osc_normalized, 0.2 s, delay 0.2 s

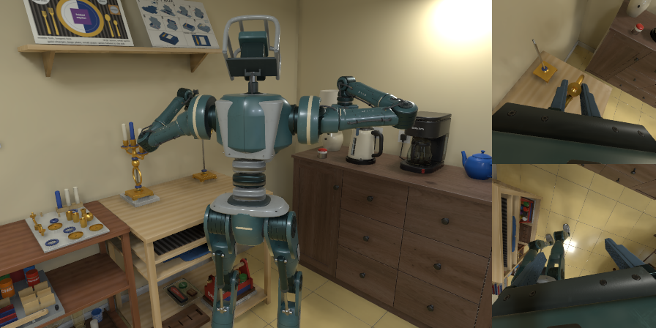R 300 -335 409, 0 0 -100, 0 -100 0, 110. L 460 386 417, 69 -17 -71, -25 -97 -1, 23. Base. Camera -1195 -319 696, 92 26 -28, 27 -96 -2

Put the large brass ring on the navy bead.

[0.000, 0.000, 0.000, 0.000, 0.000, 0.000, -1.00, 0.000, 0.000, 0.000, 0.000, 0.000, 0.000, 0.80, 0.149, -0.089, 0.012]
